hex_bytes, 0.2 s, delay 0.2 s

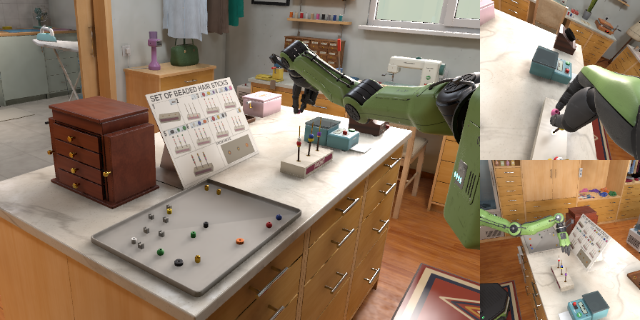R 213 349 1400, -12 98 13, 74 0 68, 3, tips 16 34 125, 15 60 126, 7 44 68, -10 41 60. Base. Camera 551, 1 36 93, 100 -4 0

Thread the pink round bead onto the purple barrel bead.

7F780F8017F87F7801FF4800800800800800800800800800800800800800800729
